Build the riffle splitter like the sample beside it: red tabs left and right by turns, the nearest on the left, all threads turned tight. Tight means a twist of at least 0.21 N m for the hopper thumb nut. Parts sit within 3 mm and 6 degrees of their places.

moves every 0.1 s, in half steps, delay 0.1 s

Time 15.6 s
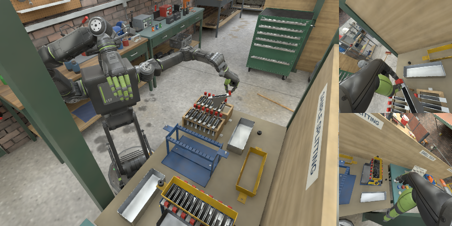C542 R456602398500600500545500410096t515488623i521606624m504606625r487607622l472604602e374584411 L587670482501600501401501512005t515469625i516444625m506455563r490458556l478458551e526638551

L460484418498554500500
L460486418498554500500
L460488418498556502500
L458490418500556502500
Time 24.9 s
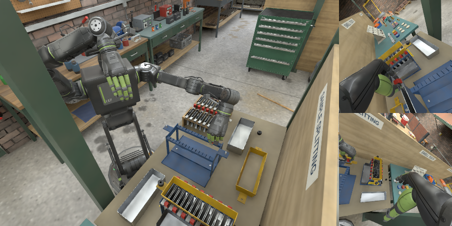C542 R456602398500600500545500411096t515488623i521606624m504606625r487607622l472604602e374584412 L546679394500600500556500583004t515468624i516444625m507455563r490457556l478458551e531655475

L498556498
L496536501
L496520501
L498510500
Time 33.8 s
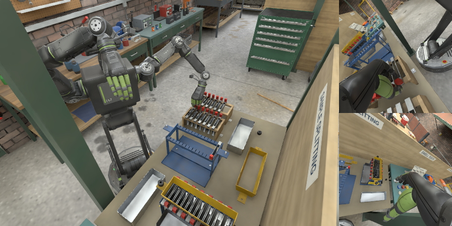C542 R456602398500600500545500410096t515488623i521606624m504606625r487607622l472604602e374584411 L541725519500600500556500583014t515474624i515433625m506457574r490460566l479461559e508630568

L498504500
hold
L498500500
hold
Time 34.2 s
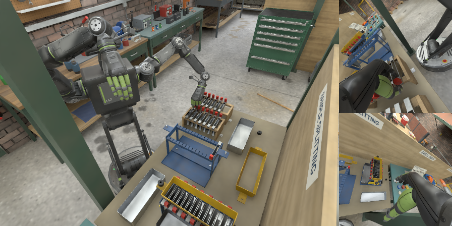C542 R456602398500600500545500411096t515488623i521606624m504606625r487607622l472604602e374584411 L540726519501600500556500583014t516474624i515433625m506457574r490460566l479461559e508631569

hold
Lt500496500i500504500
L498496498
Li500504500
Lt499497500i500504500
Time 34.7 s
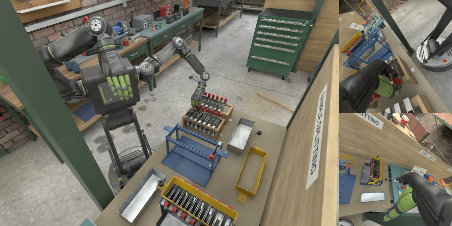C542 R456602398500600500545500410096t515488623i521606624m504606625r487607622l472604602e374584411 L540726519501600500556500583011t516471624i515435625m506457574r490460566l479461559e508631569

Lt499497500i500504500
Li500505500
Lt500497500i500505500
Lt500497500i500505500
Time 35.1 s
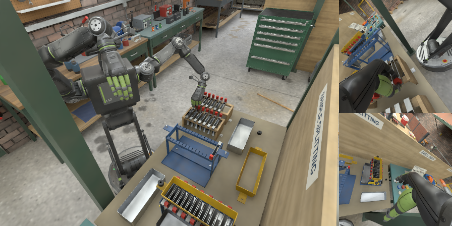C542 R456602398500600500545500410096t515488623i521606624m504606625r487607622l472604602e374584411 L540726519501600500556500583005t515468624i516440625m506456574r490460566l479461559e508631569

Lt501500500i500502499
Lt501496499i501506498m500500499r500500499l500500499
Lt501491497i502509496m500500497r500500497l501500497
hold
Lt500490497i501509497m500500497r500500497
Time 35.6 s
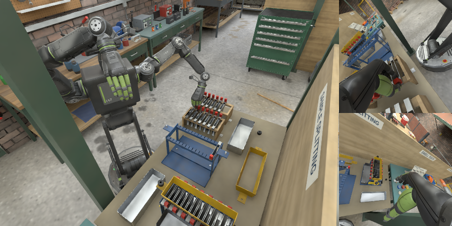C542 R456602398500600500545500410096t515488623i521606624m504606625r487607622l472604602e374584411 L540726519501600500556500583003t515468624i516443625m506456573r490460565l479461558e508631569

Lm500500497r500500497l501499497
Lm500500497
Lm500500497r500500497
Lm500500497r500500497l500500498
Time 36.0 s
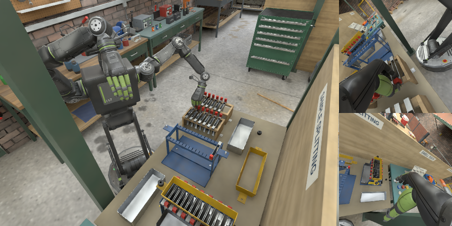C542 R456602398500600500545500411096t515488623i521606624m504606625r487607622l472604602e374584411 L540726519501600500556500583003t515467624i516443625m506456569r490460561l479460555e508631569

L498494500
L498472500m500500497r500499497l500500498
L498446500
L498418498
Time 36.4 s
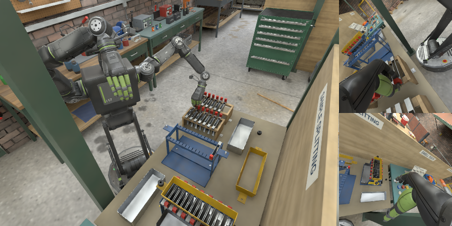C542 R456602398500600500545500410096t515488623i521606624m504606625r487607622l472604602e374584411 L541724519501600500556500583003t515467624i516442625m506456566r491460558l479460553e507630569

L498398498t502491498m500499498r499499499l500499499
L496386501e467460508
L498382498e467466508
L499382486498500502500m500500499r500498499l500499499e476490511
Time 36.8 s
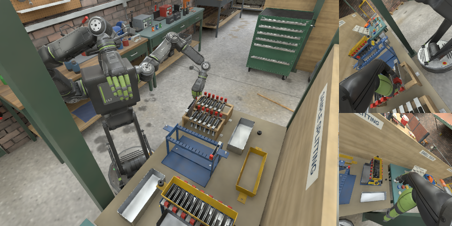C542 R456601398500600500545500410096t515488623i521606624m504606625r487607622l472604602e374584411 L540704520501600500556499583003t515466624i516442626m506455564r490458557l479459551e500622572

L503390471e492512510
L511414441e523518494
L517440409
L520464390
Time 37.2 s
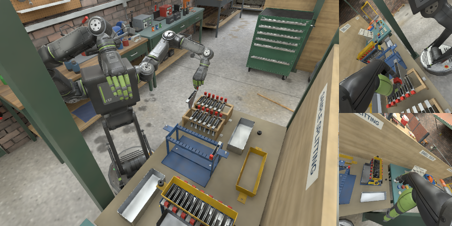C542 R456601398501600500545500410096t515488623i521606624m504606625r487607622l472604602e374584411 L541681513501600500556500583003t515466624i516442626m506455563r490457556l478458550e498622573

L518478383
L518484383
L519484384
R496498501 L519482384
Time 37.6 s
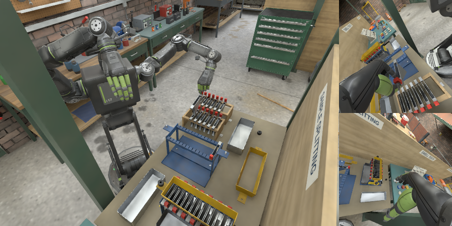C542 R456602398500600500545500410096t515488623i521606624m504606625r487607622l472604602e374584411 L546675488500600500556500583003t515466624i516442626m506455563r490457556l478458550e514626562

L519482384
L519482384
L519482384
L519482384
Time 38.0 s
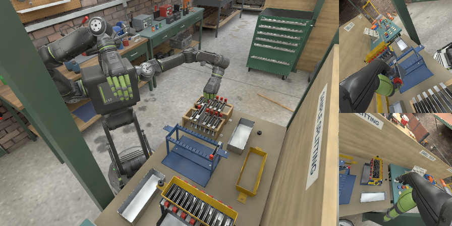C542 R456602398500600500545500410096t515488623i521606624m504606625r487607622l472604602e374584411 L551671463500600500556500583003t515466624i516442626m506455563r490457556l478458550e531642542

L517482385
L517484385
L516494389
L512530412
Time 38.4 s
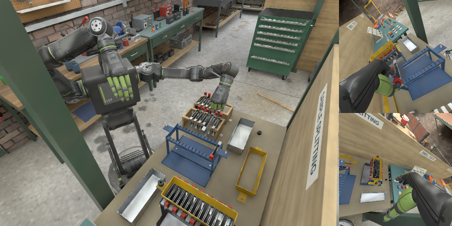C542 R456602397500600500545500411096t515488623i521606624m504606625r487607622l472604602e374584411 L557669437499600500555501583003t515466624i516442626m506455563r490457556l478458550e538657509

L511570441
L511588471
L505582493e496528513
L500562502
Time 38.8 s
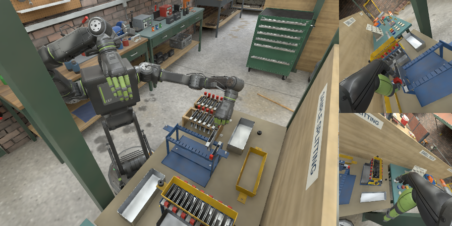C542 R456602397500600500545500410096t515488623i521606624m504606625r487607622l472604602e374584412 L560682422500600500555500583003t515466624i516442626m506455563r490457556l478458550e536662497

L498540500
L498522498
L498510498
hold
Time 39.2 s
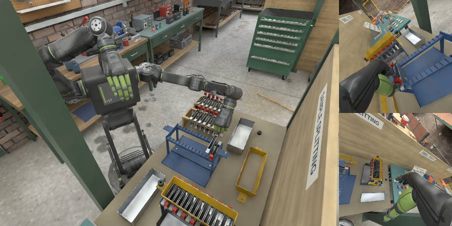C542 R456601398500600500545500411096t515488623i521606624m504606625r487607622l472604602e374584412 L560692422500600499555500583003t515466624i516442626m506455563r490457556l478458550e536665499

L496498503
hold
hold
hold
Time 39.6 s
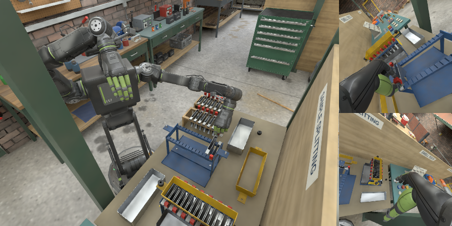C542 R456602398500600500545500410096t515488623i521606624m504606625r487607622l472604602e374584412 L560693422500600499555500583003t515466624i516442626m506455563r490457556l478458550e536666500

hold
hold
L496494503
hold
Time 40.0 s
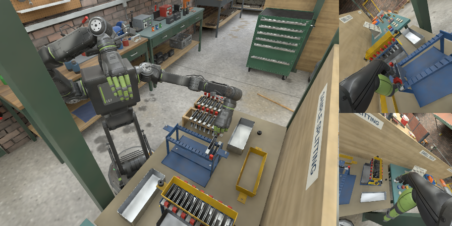C542 R456602398500600500545500411096t515488623i521606624m504606625r487607622l472604602e374584412 L560693422500600499555500583003t515466624i516442626m506455563r490457556l478458550e536665500

hold
hold
L502506500
L506514499498498498500
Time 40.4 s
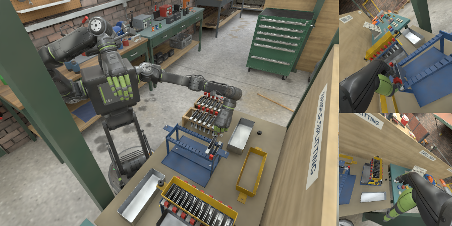C542 R456602398500600500545500410096t515488623i521606624m504606625r487607622l472604602e374584412 L560693422500600499555500583003t515466624i516442626m506455563r490457556l478458550e536665500

L504518499
L500514502
L496508501
L496498501500500500500
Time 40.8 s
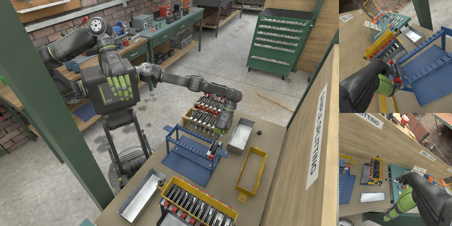C542 R456602398500600500545500410096t515488623i521606624m504606625r487607622l472604602e374584412 L562697422501600498555501584003t515466624i516442626m506455563r490457556l478458550e536667500

hold
hold
Lt500492498i502511496
hold
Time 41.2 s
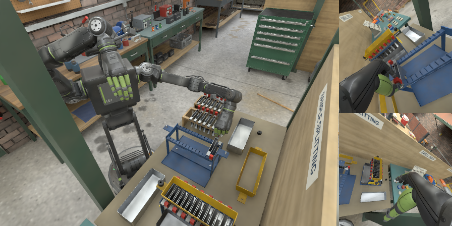C542 R456602398500600500545500411096t515488623i521606624m504606625r487607622l472604602e374584412 L562697422501600499555501584003t515466624i516442626m506455563r490457556l478458550e536667500

hold
L498506500
L498514500500500502500
L496516501
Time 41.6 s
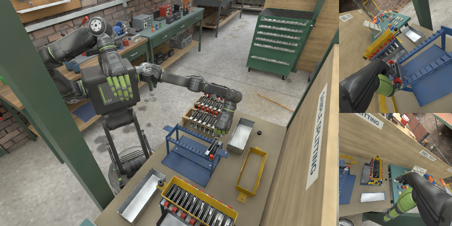C542 R456602398500600500545500410096t515488623i521606624m504606625r487607622l472604602e374584412 L562698422501600499555501584003t514466624i516442625m506455563r490457556l478458550e536667500

L496514501
L496516501
L496518501
L496518501t502491497i501509497
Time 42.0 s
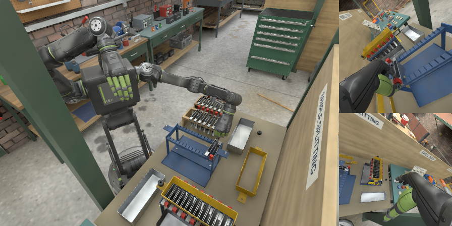C542 R456602398500600500545500410096t515488623i521606624m504606625r487607622l472604602e374584412 L562702422500600499555501584003t514467624i516443625m506455563r490457556l478458550e535669500

L496516503
L498510502
L498506500
hold
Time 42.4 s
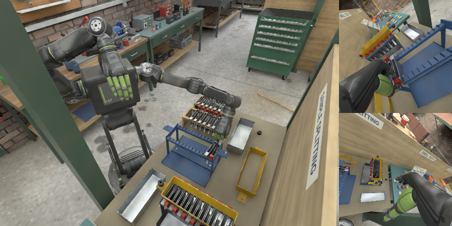C542 R456602398500600500545500411096t515488623i521606624m504606625r487607622l472604602e374584412 L562706422500600499555501584004t514468624i516443625m506455563r490457556l478458550e535670500

hold
hold
L496494503500494498500t503489497i501507498
L496492503500486498500
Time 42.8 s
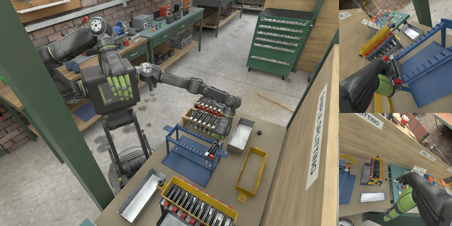C542 R456602398500600500545500411096t515488623i521606624m504606625r487607622l472604602e374584412 L562707422500600499555501584004t514468624i516444625m506455563r490457556l478458550e535671500

L496492501500484500500
L496494501500484500500
L498496500500486500500
L498500502500490500500
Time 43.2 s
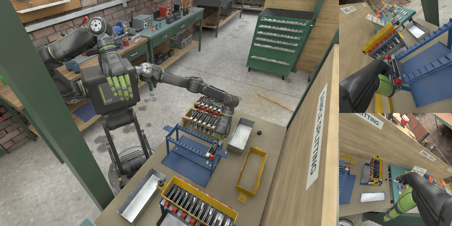C542 R456602398500600500545500410096t515488623i521606624m504606625r487607622l472604602e374584412 L562706422500600499545501589003t515467624i516443625m506455563r490457556l478458550e535671504

L498500502500500500500
L496500503500510500500
L496500501500510500500
hold
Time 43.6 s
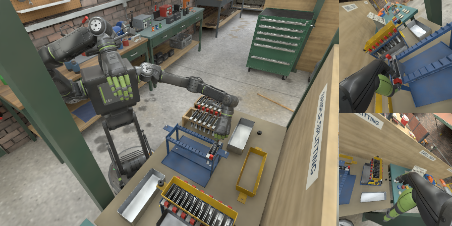C542 R456602398500600500545500410096t515488623i521606624m504606625r487607622l472604602e374584412 L562707422500600499545501589003t514467624i516443625m506455563r490457556l478458550e535671504

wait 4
L498498502
hold
hold
Lt502493498i501506498
L498498500500500500500t501497499i501502499
Lt500501500i500499500
L496494501t500503500i499497500
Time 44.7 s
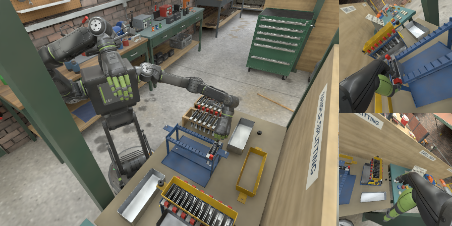C542 R456602398500600500545500410096t515488623i521606624m504606625r487607622l472604602e374584412 L562707422500600499547501588004t515468624i516442625m506455563r490457556l478458550e535671503

L496472503t500505500i499495500
L499446504500498500500t500508500i499490500m500502503r500502504l501502502
L505434515500486500500t500504500i499492500m500502505l500502505
L514438530500472500500i499495500m500501507r500502507l500501504
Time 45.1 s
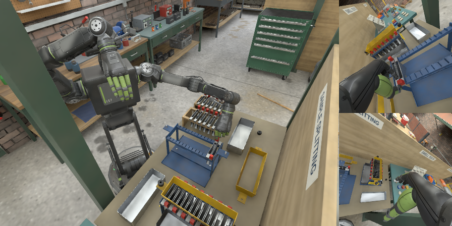C542 R456602398500600500545500411096t515488623i521606624m504606625r487607622l472604602e374584412 L562700422500600499545501589013t515474624i515435625m506456564r490458557l479459551e535669503

L523462545500458500500i500499500m500500504r500500504l500501506e505474568
L528488554500448500500r500500502
L529500556500444500500m500500502r500500502l501501504
L529502556500444500500i500501500
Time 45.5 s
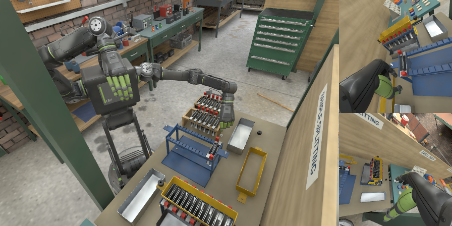C542 R456602398500600500545500411096t515488623i521606624m504606625r487607622l472604602e374584412 L568694432500600499512501599015t515474624i515432625m506457569r490459562l478461558e536664516

L528500554500446500500m500500502r500500502
L528500554500446500500m500500502r500500502
L529500556500446500500m500500502
L529500558500444500500m500500502r500501501
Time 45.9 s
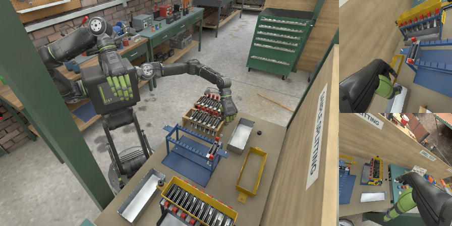C542 R456602398500600500545500410096t515488623i521606624m504606625r487607622l472604602e374584411 L575694444500600499471501596014t515474624i515432625m507457572r490459565l479461559e534654533

L529500558500444500500m500500502r500501501
L527500558500446500500m500499502
L526502562502444500500
L526502564502444500500
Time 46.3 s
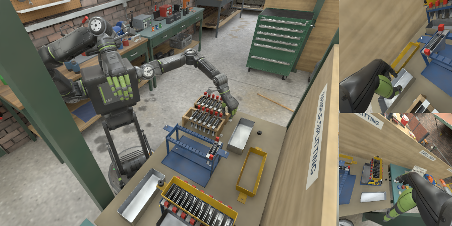C542 R456602398500600500545500410096t515488623i521606624m504606625r487607622l472604602e374584411 L582695457501600499435501576015t515474624i515432625m507457574r490460566l479461559e531640542

L525502567500444500500
L521502569500444500500
L520502574500444500500
L518502576500446500500
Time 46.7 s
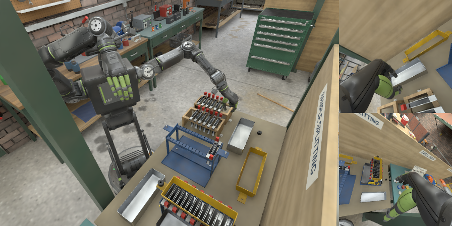C542 R456602398500600500545500410096t515488623i521606624m504606625r487607622l472604602e374584411 L587697472500600500409501542015t515474624i515433625m507456574r490460566l479461559e527630546

L519504580500446500500e488484512
L518504582500444500500
L516504583500444500500
L514504585502444500500
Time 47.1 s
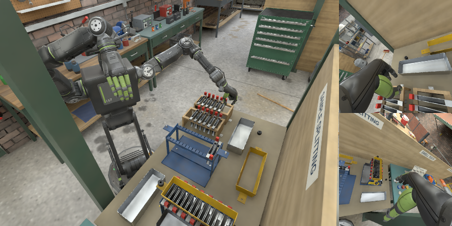C542 R456602398500600500545500411096t515488623i521606624m504606625r487607622l472604602e374584411 L592698489500600499400500501015t515474624i515433625m507456574r490460566l479461559e524625549

L514504587502444500500
L514506587500446500500
L514506587500446500500
L514504587502446500500
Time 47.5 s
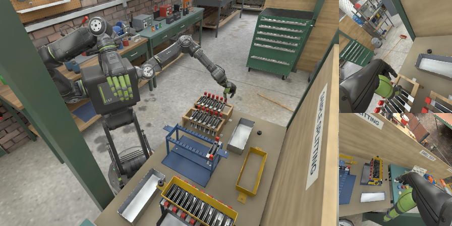C542 R456602398500600500545500411096t515488623i521606624m504606625r487607622l472604602e374584411 L596700508500600499408500460015t515474624i515433625m507456574r490460566l479461559e522622550

L514504587502444500500
L512512585500446500500
L510538575500452500500
L510566563502460500500
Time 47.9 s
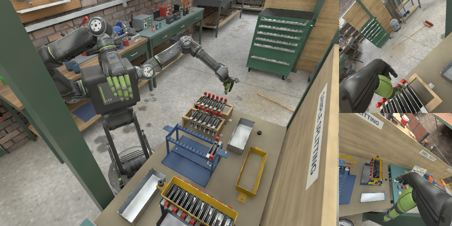C542 R456602398500600500545500410096t515488623i521606624m504606625r487607622l472604602e374584411 L599703527500600499432500426015t515474624i515433625m507456574r490460566l479461559e523623550

L505582538502476500500
L501582514
L498564500
L496544499
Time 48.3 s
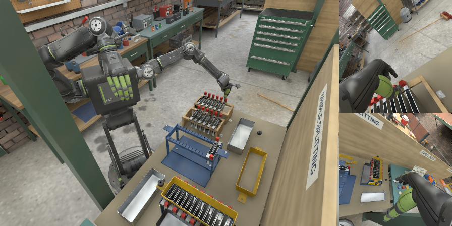C542 R456602398500600500545500410096t515488623i521606624m504606625r487607622l472604602e374584411 L601721534500600500444500417015t515474624i515433625m507456574r490460566l479461559e527633546

L496524501
L496512501
hold
L498498500
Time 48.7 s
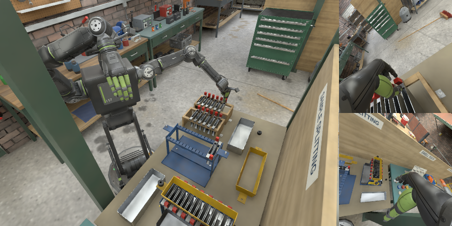C542 R456602398501600500545500410096t515488623i521606624m504606625r487607622l472604602e374584411 L601727534500600500444500417015t515474624i515433625m507456574r490460566l479461559e529637545

hold
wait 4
L498494500
hold
hold
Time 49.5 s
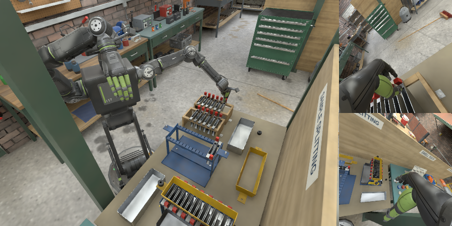C542 R456602398500600500545500410096t515488623i521606624m504606625r487607622l472604602e374584411 L601726534500600500444500417015t515474624i515433625m507456574r490460566l479461559e529637545

hold
Lt500496500i500505500
hold
Lt500496500i500505500
Lt500496500i500506500
hold
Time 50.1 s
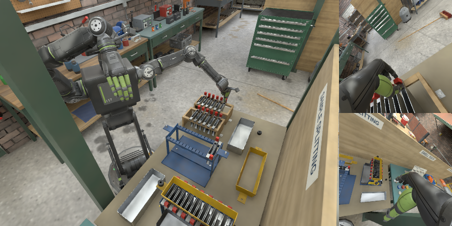C542 R456602398500600500545500410096t515488623i521606624m504606625r487607622l472604602e374584411 L601726534500600500444500417009t515471624i515437626m507456574r490460566l479461559e529637545

Lt500497500i501506500
Lt500501500i501506500
Lt500499500i500503499
Lt501494499i501506498m500500498r500500499l500499499
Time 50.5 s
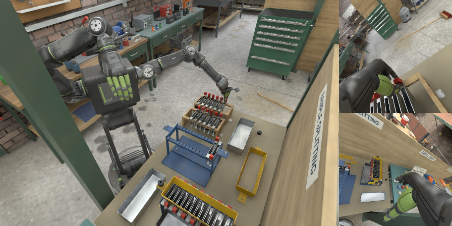C542 R456602398500600500545500410096t515488623i521606624m504606625r487607622l472604602e374584411 L601726534500600500444500417005t515469624i516442626m507456574r490460566l479461559e529637545

Lt501488497i501508496m500500497r500500497l500500497
Lm500500497l501500497
Lt501488497i502510497m500500497r500500497l501500497
Lt501489497m500500497r500500497l501499497
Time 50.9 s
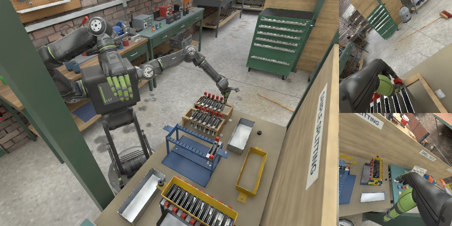C542 R456602398500600500545500410096t515488623i521606624m504606625r487607622l472604602e374584411 L601726534500600500444500417003t515467624i516443625m507456572r490460564l479461557e529637545

Lt501490497m500500497
Lm500500497r500500497l500500498
L496484501i501511496m500500497r500500497l500500498
L496458501
